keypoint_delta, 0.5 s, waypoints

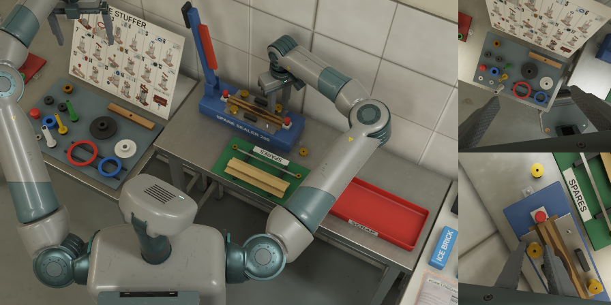R 129 1544 1145, 0 100 0, -90 0 -43, 33. L -416 1255 1168, 0 100 0, 100 0 1, 128. Base. Camera 2447, -1 85 53, 100 2 0

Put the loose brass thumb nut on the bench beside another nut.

R500500500471499509530499492 L500500500500500499500500499 B500500500
